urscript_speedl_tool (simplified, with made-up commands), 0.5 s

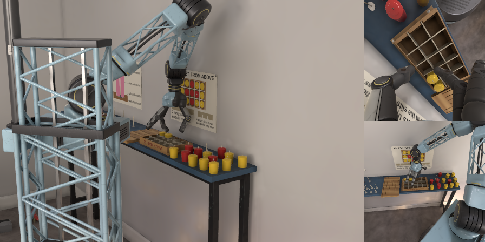R -37 517 2194, -2 100 0, -100 -2 5, 46, tips 0 -36 176, 30 119 162, 0 34 178, -30 122 159. Camera 609, 0 22 98, 100 0 0

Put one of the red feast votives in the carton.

speedl(in_tool([0.183, -0.102, -0.004, 0.00, 0.01, 0.00]), a=5)
rq_move(177)
set_thumb([0.000, 0.000, 0.000])
set_index([0.000, 0.002, -0.002])
set_middle([0.000, 0.000, 0.000])
set_ring([0.000, 0.000, 0.000])
